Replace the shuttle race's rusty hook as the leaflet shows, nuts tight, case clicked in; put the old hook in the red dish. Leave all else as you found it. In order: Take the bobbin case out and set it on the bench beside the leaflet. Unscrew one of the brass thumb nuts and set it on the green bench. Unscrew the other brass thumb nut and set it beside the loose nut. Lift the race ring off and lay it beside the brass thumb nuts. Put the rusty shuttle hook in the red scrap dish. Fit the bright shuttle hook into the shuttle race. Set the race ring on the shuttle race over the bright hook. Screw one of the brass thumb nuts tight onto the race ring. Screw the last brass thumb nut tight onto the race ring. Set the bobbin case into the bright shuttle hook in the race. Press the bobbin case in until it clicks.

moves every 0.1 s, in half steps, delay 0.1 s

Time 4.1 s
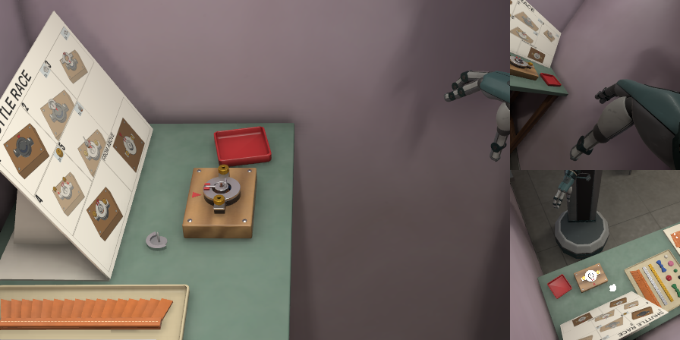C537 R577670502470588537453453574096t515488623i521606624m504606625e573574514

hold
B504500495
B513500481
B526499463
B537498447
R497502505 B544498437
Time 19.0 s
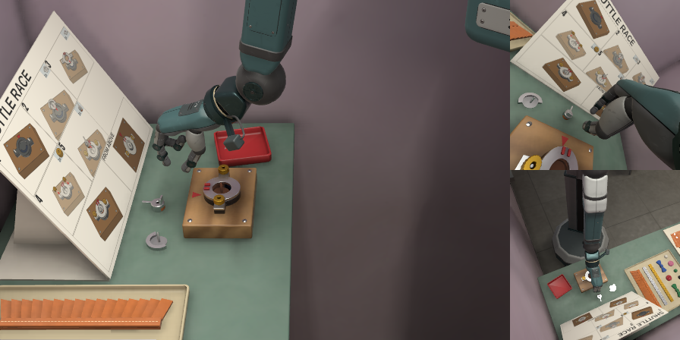C537 R460692512479597512407476527009t515530624i516564625m507544572e517561495

R547500519491512492500
R542500519489510484500
R538500518487510478500m500500501
R535500516487510478500
R528510512490508482500
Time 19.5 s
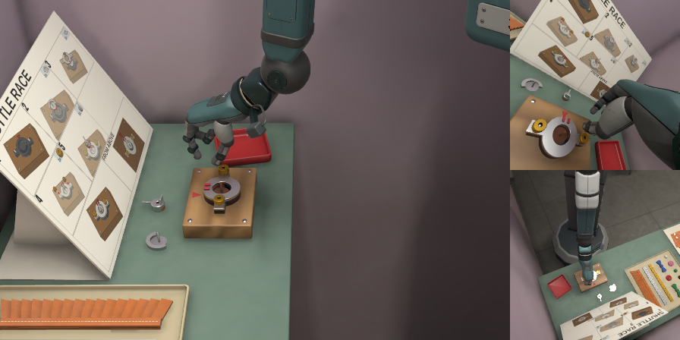C537 R471692516491599505408490538009t515530624i516564625m507544574e519556500

R520520510492506486500
R512530507495504490500
R507530504
R502522501
R502514501
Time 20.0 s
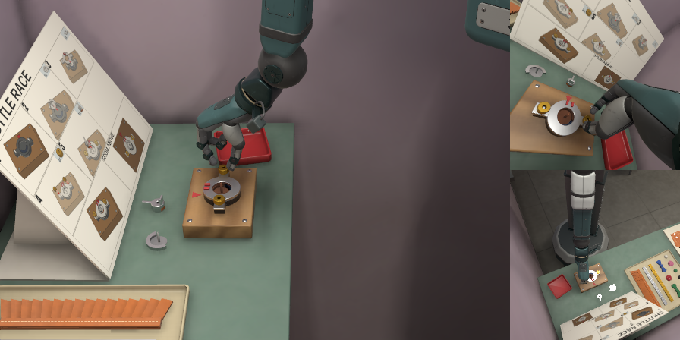C537 R476698518500600500409500542009t515530624i516564625m507544574e519560502

R499506502
R500504500
hold
hold
R509500520500504500500
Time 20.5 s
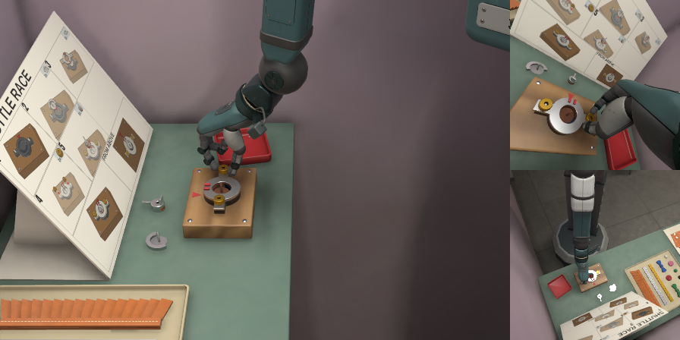C537 R475700518500600500409500542010t515529624i516564625m507544574e519561502

R519500535500508500500
R529500525500508500500
R530498497500502500500
R502498454500490500500
R470500426500482500500
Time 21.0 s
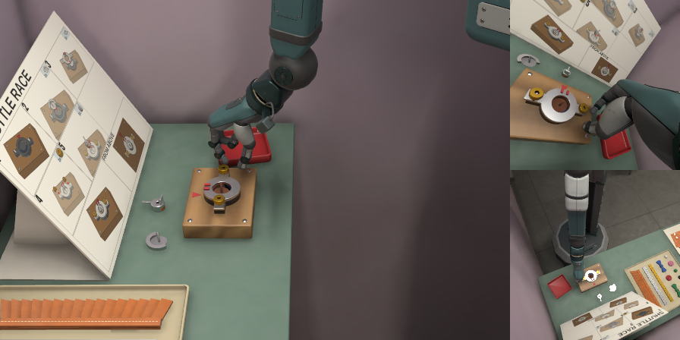C537 R481700520500600500411500545010t515529624i516564625m507544574e520560503

R444500450500486500500
R443502494i501491499
R476500551500508500500i500498500
R523500582499518502500
R553498551499514502500t497500500
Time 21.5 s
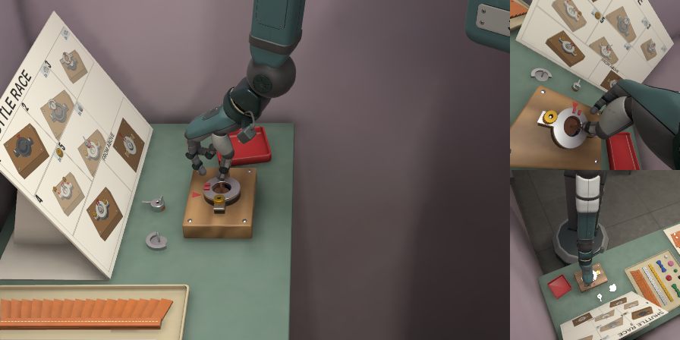C537 R472700519500600500409500542011t525528624i515564625m507544574e520562503

R557498502502504501500t487503501
R522502448500490500500t492505499
R478502421500482500500t498502500
R447500449500486500500
R445500495i501491498
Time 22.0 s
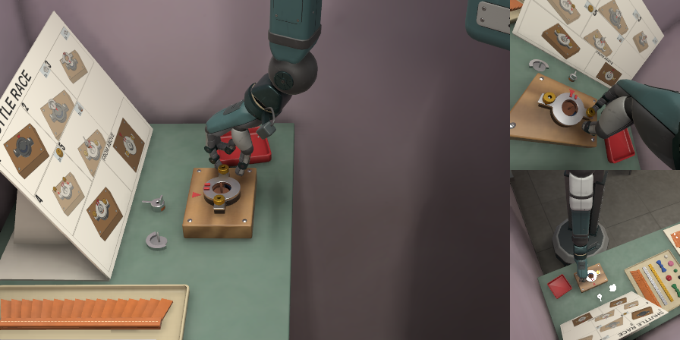C537 R476700513500600500408500539012t515529624i515568626m507544574e518560499

R478500552500508500500i500498500
R521500581500516500500
R553500551500514500500
R558500505t487502500
R521500450500492500500t491505499
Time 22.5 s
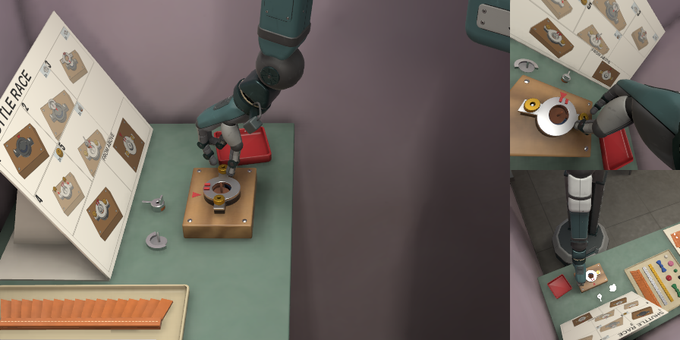C537 R478700523500600500411500546012t519527625i515564626m507544574e521560505

R478500421500482500500t497502500
R448500447500484500500t498501500
R445502495501494498500i501492498
R477500554500508500500i500498499
R521500581499518502500
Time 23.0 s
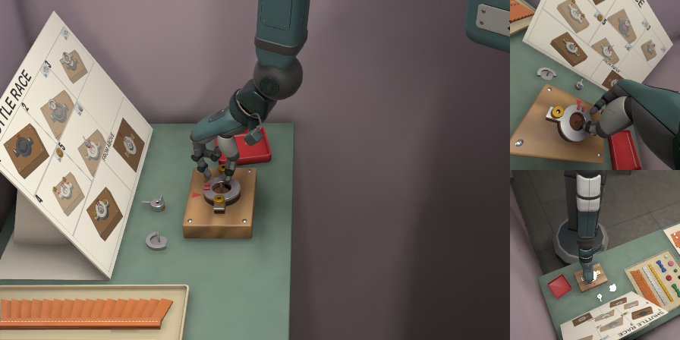C537 R471700515500600500408500538010t515529625i515564625m507544574e519562500

R554500549500514500500i500501500
R559500503t486503500
R521500450500490500500t491505498
R478500421502482501500t497502499
R447500449500486500500t498500500
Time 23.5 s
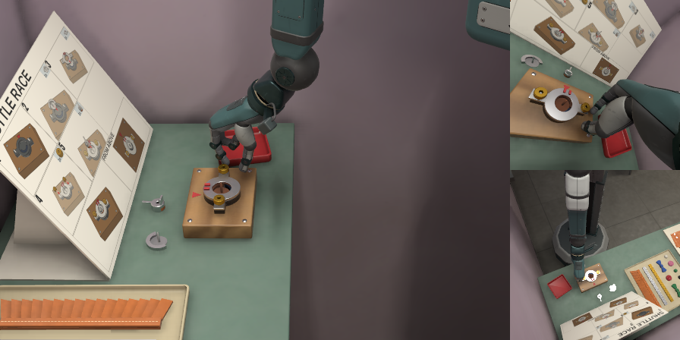C537 R479699517500600500409500542014t515529624i514571626m507544574e519560501

R444502496i501491499
R477498554500508500500t501500500i500497500
R522498579499516502500i500499500
R554498549500514500500
R558498505t488505500
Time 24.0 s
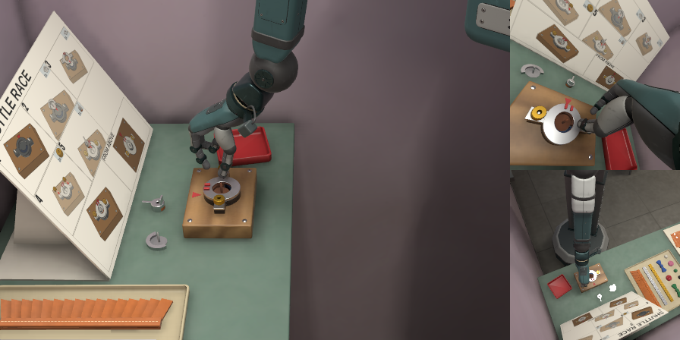C537 R475700522500600500410501545017t526522625i515564625m507544574e521561505

R522502448500492500500t493505499
R478500421502482501500t498501500
R447500449500484500500
R445502495500494500500i501491499
R478500552500508500500i500498500
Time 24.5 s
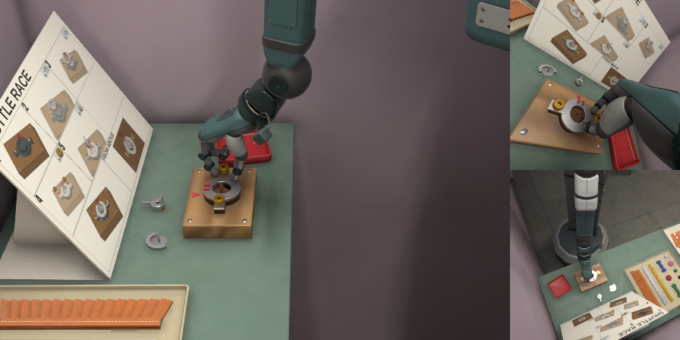C537 R473700513500600500407500538011t515529624i515565626m507544574e518561499

R521500581500518500500
R553498551500516500500
R556498504502506501500t486506499
R522502448500490500500t494505499
R478500421500482500500t499502500
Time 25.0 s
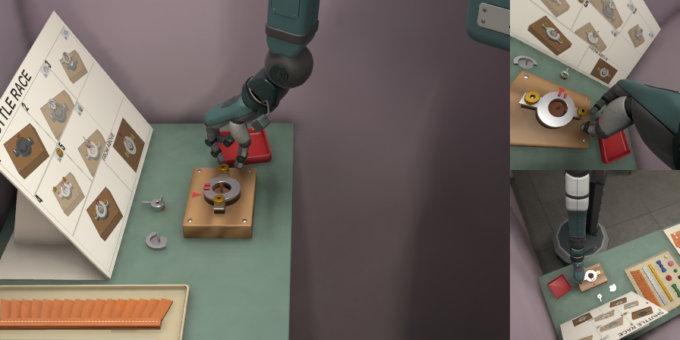C537 R480700521500600500411500545011t516528625i515564626m507544574e520560503

R447500449500486500500
R444502496t501500500i502491498
R478500552500508500500i500498499
R520498580500516500500
R540498554500514500500
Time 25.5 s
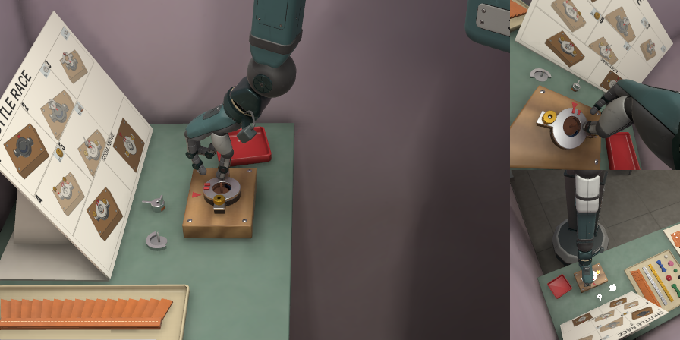C537 R472700519500600500409500542010t526529625i515563625m507544574e520561503

R535498519t487502500
R519500500t489508498
Rt497502499
Rt498501500
hold
